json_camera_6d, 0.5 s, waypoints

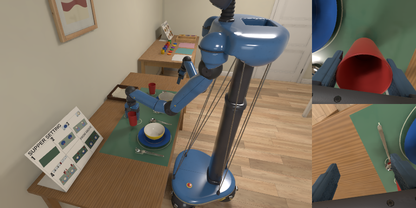R 236 -230 1790, -18 71 68, -45 55 -70, 92. L -175 99 1388, 0 83 56, -96 -15 23, 74. Base. Camera 1719, -1 -83 -56
{"right": {"position": [0.236, -0.230, 1.790], "rotation": [0.874, 0.431, -0.223, -0.451, 0.551, -0.702], "gripper": 0.092}, "left": {"position": [-0.175, 0.099, 1.388], "rotation": [-0.271, 0.537, -0.799, -0.963, -0.150, 0.226], "gripper": 0.074}, "base": [0.000, 0.000, 0.000]}

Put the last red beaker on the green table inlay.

{"right": {"position": [0.236, -0.230, 1.790], "rotation": [0.874, 0.432, -0.223, -0.451, 0.551, -0.703], "gripper": 0.092}, "left": {"position": [-0.154, 0.077, 1.452], "rotation": [-0.258, 0.538, -0.803, -0.966, -0.142, 0.215], "gripper": 0.070}, "base": [0.000, 0.000, 0.000]}
